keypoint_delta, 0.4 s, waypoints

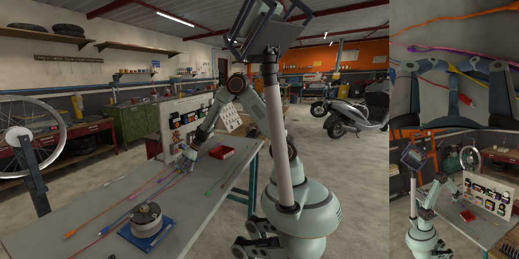R -111 524 947, -56 79 -23, 73 61 31, 21, tips 0 -19 133, 16 9 133, -16 8 132. Base. Camera 1333, -1 28 96, 100 5 0

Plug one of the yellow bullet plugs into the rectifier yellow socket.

R500502500508507503492493497t500506500i495498500m506499500 B500500500
